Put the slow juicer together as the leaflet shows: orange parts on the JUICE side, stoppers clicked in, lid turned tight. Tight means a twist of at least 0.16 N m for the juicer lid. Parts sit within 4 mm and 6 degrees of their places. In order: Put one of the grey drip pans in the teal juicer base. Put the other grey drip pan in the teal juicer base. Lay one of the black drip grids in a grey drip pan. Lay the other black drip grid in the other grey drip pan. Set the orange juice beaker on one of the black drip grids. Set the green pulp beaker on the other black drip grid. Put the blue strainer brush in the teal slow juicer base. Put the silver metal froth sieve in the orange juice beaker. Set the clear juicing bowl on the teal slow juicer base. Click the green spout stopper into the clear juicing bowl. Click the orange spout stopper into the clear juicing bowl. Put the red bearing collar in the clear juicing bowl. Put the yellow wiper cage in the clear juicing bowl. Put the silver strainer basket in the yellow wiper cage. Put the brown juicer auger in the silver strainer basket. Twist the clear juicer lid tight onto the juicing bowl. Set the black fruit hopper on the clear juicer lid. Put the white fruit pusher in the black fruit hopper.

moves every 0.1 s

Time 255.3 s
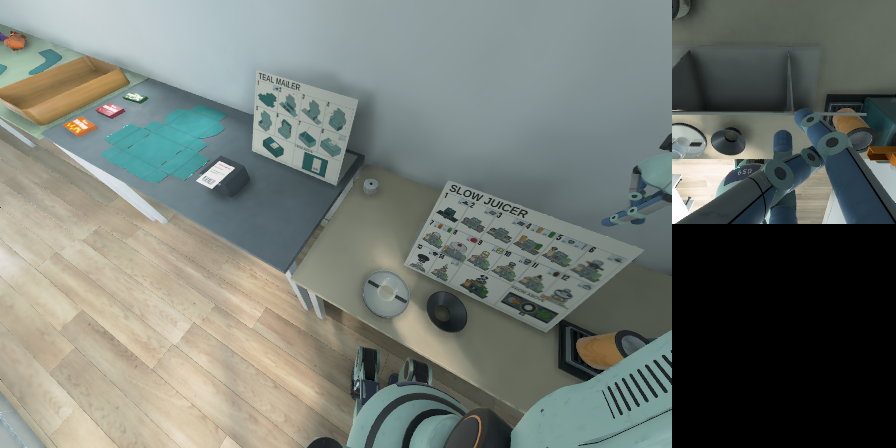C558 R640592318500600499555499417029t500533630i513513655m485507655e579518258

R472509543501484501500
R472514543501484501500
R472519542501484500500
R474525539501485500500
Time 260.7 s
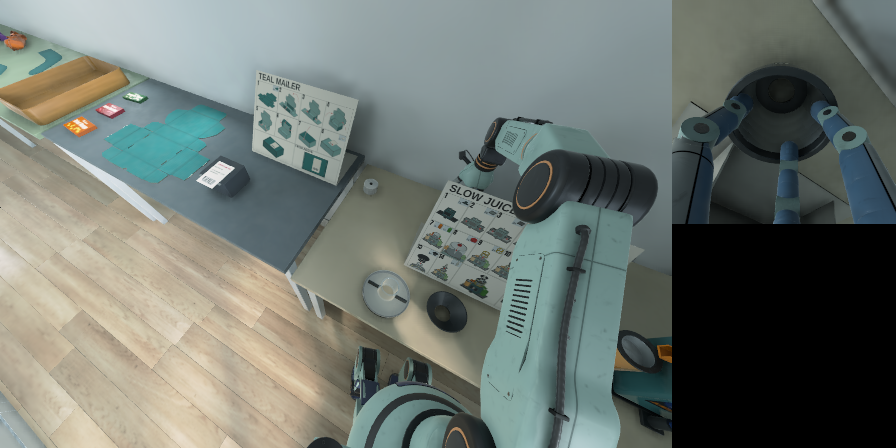C558 R605649372501600500596499473055t500461654i526522656m475521657e576556297

R500495500
R500489500
R500485500
R500485500
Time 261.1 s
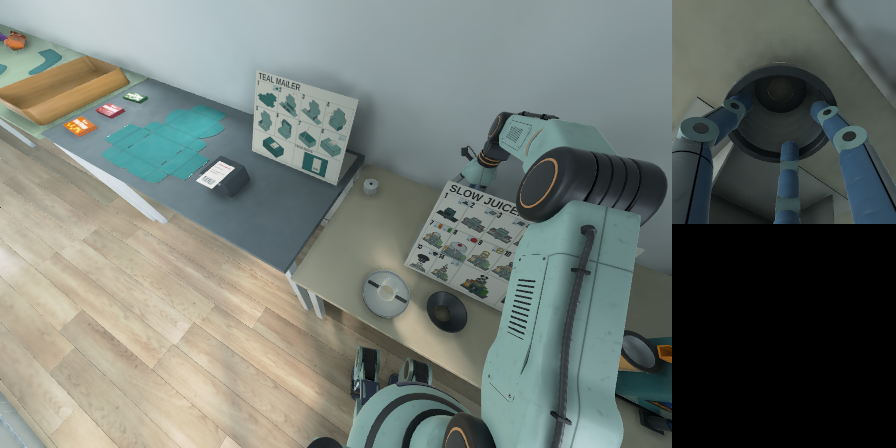C558 R605645372500600500596500473055t500460654i525521656m475521657e576554296

hold
R500497500
hold
hold
R503492497
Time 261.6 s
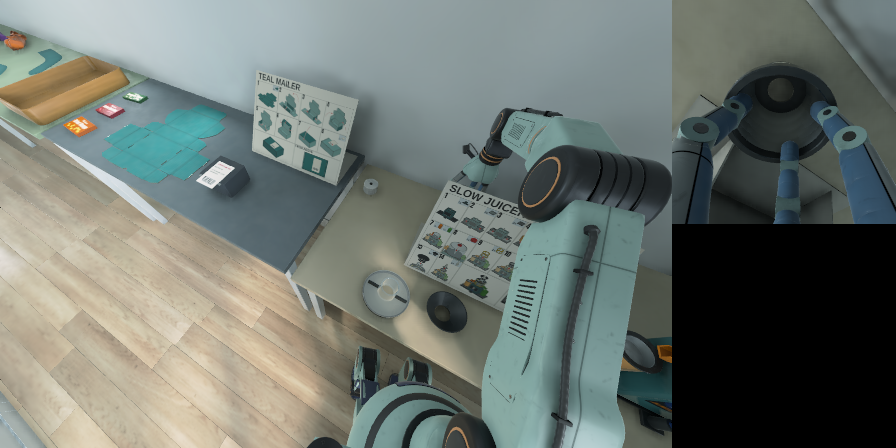C558 R605643372500600500596500473055t500460654i525521656m475521657e575553296

R506483493500501500500
R509472487500503500500
R511463483500504500500
R513456480500505500500
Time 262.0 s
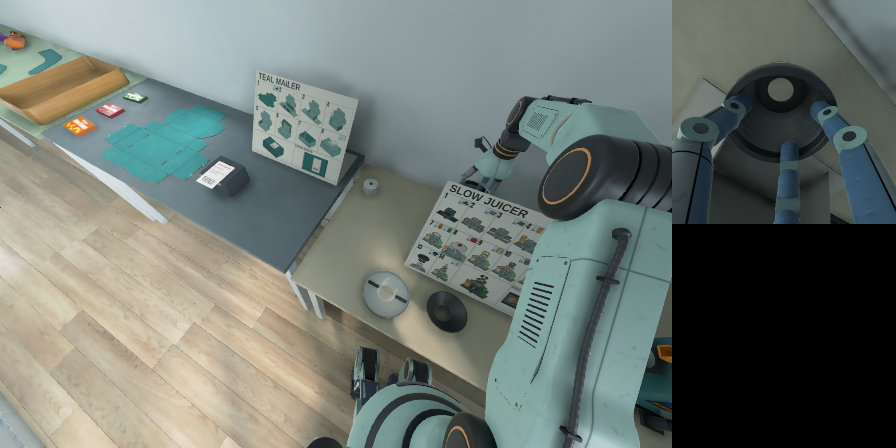C558 R609632367500600500595500470055t500460654i525521656m475521657e576545291

R515452478500505500500
R516451477500505501500
R515453478499505501500
R516452478499505500500
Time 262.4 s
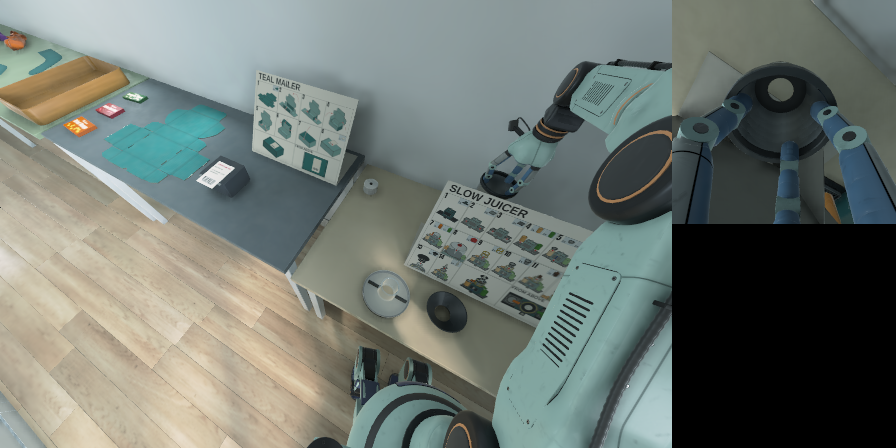C558 R615611357499600500593501462055t500460654i525521656m475521657e576534281

R515452478499505500500
R515452478499506500500
R516452478499506500500
R517455476500506500500
